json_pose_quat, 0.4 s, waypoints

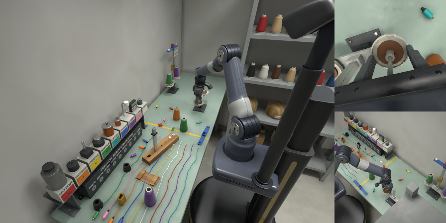R 388 -373 119, 0 0 -100, -1 100 0, 69. Base. Camera 125 785 830, 34 -75 -57, -92 -40 -2
{"arm": {"position": [0.388, -0.373, 0.119], "rotation": [0.001, 0.003, -1.000, 0.002], "gripper": 0.069}, "base": [0.000, 0.000, 0.000]}

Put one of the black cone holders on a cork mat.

{"arm": {"position": [0.390, -0.367, 0.160], "rotation": [-0.002, 0.007, -1.000, -0.002]}}
